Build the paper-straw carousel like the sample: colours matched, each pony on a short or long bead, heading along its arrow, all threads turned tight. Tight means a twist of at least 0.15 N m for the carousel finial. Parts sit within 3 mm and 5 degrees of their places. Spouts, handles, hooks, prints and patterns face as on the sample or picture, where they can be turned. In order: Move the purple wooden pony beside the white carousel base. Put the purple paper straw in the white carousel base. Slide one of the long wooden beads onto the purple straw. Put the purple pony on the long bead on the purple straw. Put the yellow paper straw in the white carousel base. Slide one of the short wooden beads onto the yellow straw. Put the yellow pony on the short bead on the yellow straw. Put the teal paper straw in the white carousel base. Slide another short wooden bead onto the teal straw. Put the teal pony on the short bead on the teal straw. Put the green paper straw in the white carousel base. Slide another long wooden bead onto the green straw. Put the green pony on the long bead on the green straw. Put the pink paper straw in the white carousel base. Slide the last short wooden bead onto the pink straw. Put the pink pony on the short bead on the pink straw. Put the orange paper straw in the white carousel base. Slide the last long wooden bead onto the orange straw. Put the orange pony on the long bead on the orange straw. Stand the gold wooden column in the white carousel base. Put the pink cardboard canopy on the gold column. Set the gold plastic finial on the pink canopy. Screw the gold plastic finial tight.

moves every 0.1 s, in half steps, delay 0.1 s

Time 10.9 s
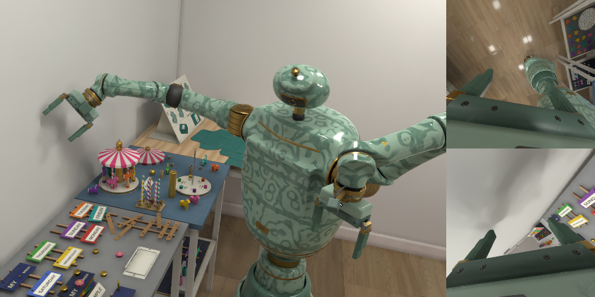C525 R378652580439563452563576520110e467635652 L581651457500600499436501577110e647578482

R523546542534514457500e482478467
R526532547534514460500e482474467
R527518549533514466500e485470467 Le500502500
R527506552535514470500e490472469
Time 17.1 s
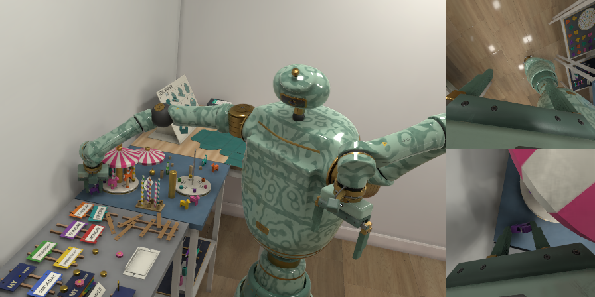C525 R395734623493595531598500522039e458649633 L581651457500600499436501577110e647579482

hold
hold
R500486500
R500470500
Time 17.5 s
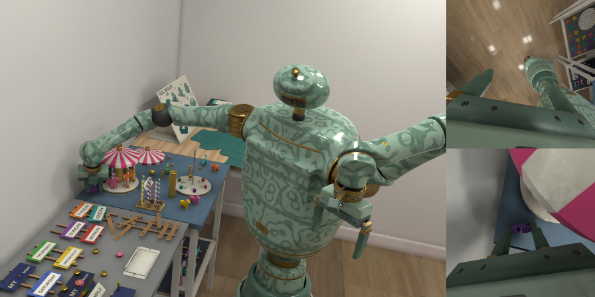C525 R395734623494595531598500522039e458649632 L581651457500600499436500577110e647579482

R501444501
R501424501
R501408501
R500402500499500499500e508458523
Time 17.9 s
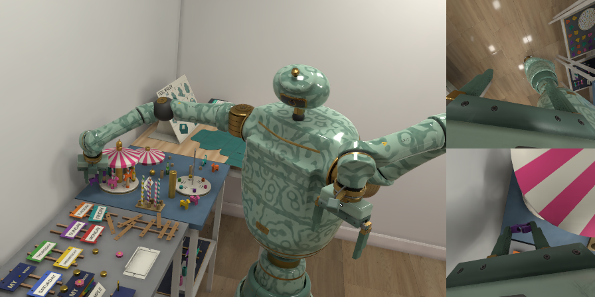C525 R395721623493595530598500522039e459645637 L581651457500600499436501577110e647579482

R500398500
R501400501
R510406507
R519412515
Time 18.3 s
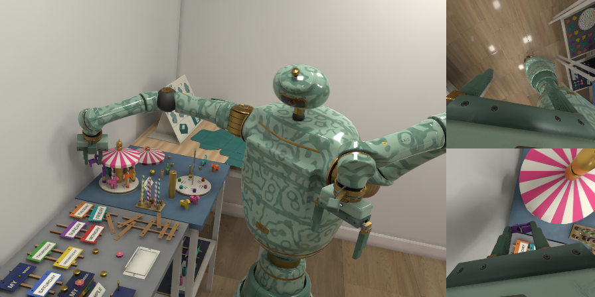C525 R395700623493595530598500522039e461637642 L581651457500600499436501577110e647579482

R537420528500498500500
R556428538500496500500
R568440549501496499500
R575452556501496499500
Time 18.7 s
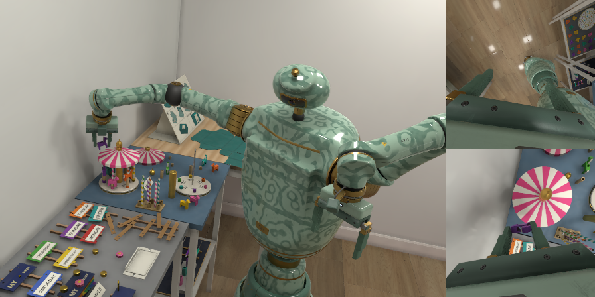C525 R404684629491595529597501524039e467634652 L581651457500600499436501577110e647579482

R578472559500496497500
R580488559500496497500
R580500559500496497500
R579508557501496499500e569538550
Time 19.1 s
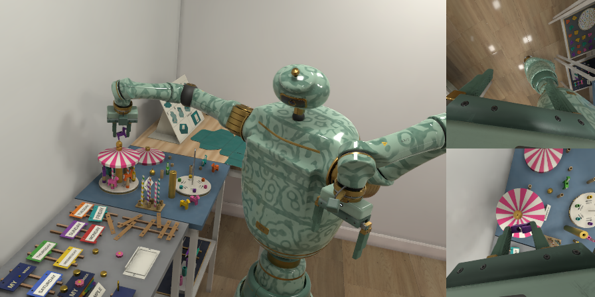C525 R420678641491595529596501528039e480638667 L581651457500600499436500577110e647579482

R572522553501496499500e568540543
R561536544e566544534
R543546531500498497500
R525548518
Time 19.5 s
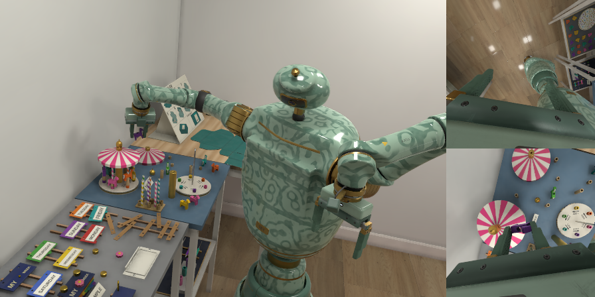C525 R434683651490595529595501530039e494647677 L581651457500600499436500577110e647579482

R510538507
R503522503
hold
hold
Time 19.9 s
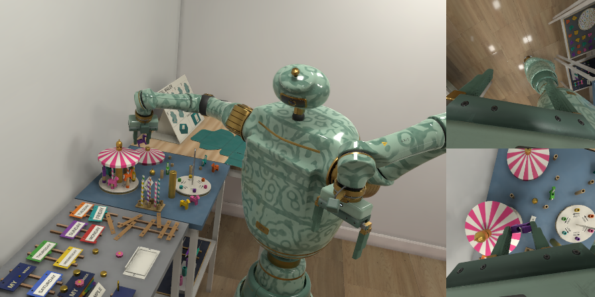C525 R436690653491595529595500531039e499651678 L581651457500600499436500577110e647579482

R500500500
hold
hold
Re500484503
Re504470507
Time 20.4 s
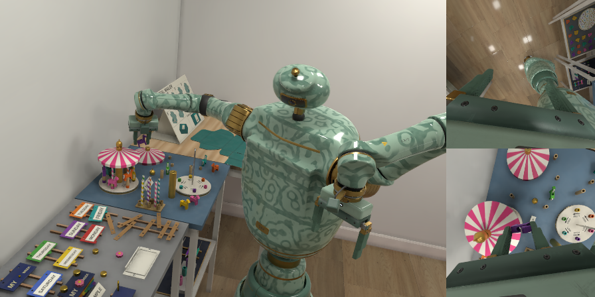C525 R436691653491595529595500530039e499651678 L581651457500600499436500577110e647579482

Re501462507
Re501458504 Le499500501
Re501460504 Le499502501
Re503460503
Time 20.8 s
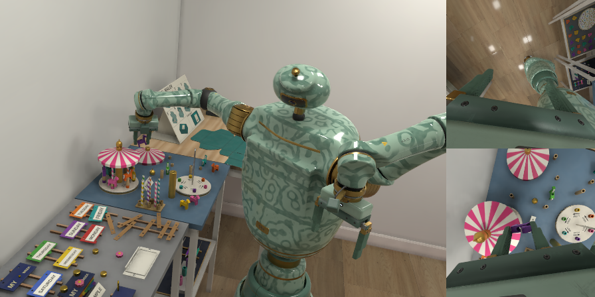C525 R436691653491595529595500530039e499644680 L581651457500600499436500577110e647579482

Re501460501
R500498500e499458499
Re497460497
Re500460497
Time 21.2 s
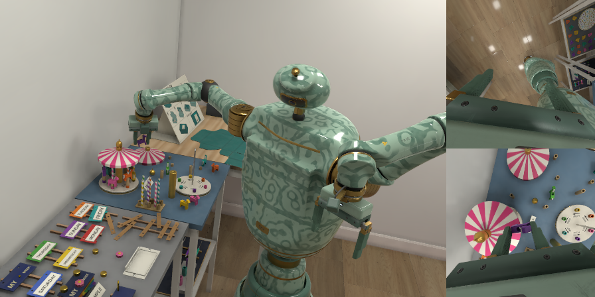C525 R436690653491595529595500530039e499635680 L581651457500600499436501577110e647578482

Re502456496
Re499458493
Re497458491
Re495456489
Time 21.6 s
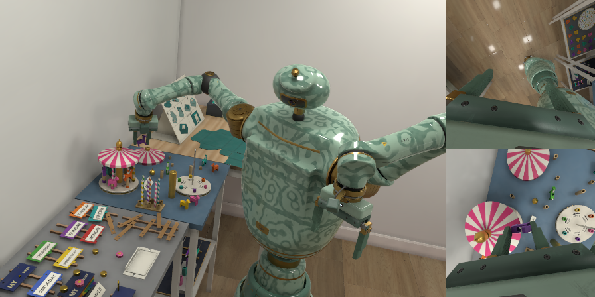C525 R436691653491595529595500530039e499626679 L581651457500600499436501577110e647579482

Re496452487
R500498500e496452484
Re496450482
Re495448477
